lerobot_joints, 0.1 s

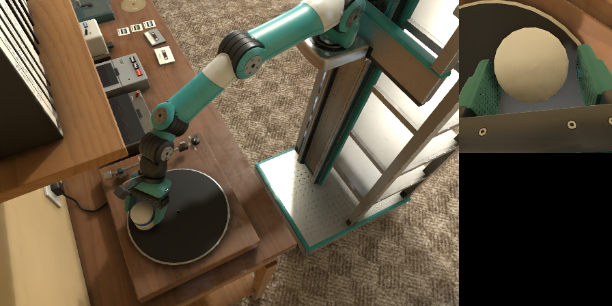R joints -11 83 40 -19 23 163, 932 117 916, 47 40 -79, 65 -76 0, 78. Torso joints 789. Camera 883 533 1752, -24 -49 -84, -90 43 0
{"j1.pos": -10.8, "j2.pos": 82.7, "j3.pos": 39.6, "j4.pos": -19.1, "j5.pos": 22.5, "j6.pos": 163.1, "grip.pos": 83, "t1.pos": 789.4}

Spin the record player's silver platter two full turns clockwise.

{"j1.pos": -9.7, "j2.pos": 72.3, "j3.pos": 58.0, "j4.pos": -18.9, "j5.pos": 15.2, "j6.pos": 159.7, "grip.pos": 83, "t1.pos": 789.4}
